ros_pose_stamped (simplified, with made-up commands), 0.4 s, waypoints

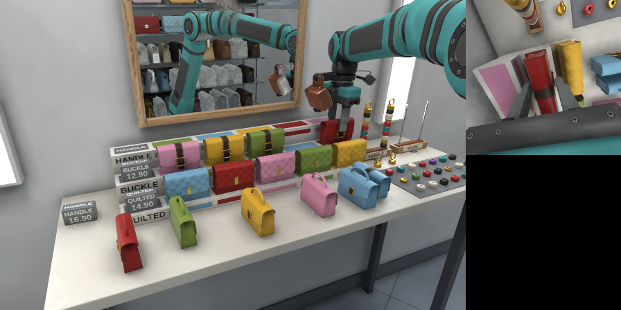R 786 -313 134, 0 0 -100, -100 4 0, 42. Base. Camera 77 345 436, 84 -37 -40, -41 -91 -1
pose: {position: {x: 0.7862, y: -0.3128, z: 0.1336}, orientation: {x: -0.694, y: 0.720, z: 0.000, w: 0.001}}
gripper: {position: 0.0421}
base: {forward: 0.0000, left: 0.0000, turn_left: 0.000}

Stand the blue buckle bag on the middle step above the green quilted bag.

pose: {position: {x: 0.7828, y: -0.3130, z: 0.1855}, orientation: {x: -0.601, y: 0.800, z: 0.002, w: 0.001}}
base: {forward: -0.0001, left: 0.0000, turn_left: 0.000}
